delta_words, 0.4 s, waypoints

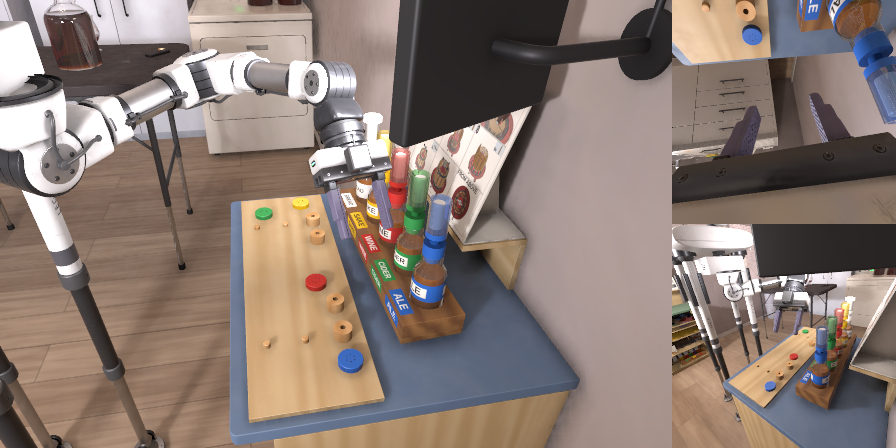R 48 386 573, 25 77 -59, 92 0 39, 59. Base. Camera 606, 0 56 83, 100 -1 0

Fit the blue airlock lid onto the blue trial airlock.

R left 21 down 102 near 74 cw 1 B500500500
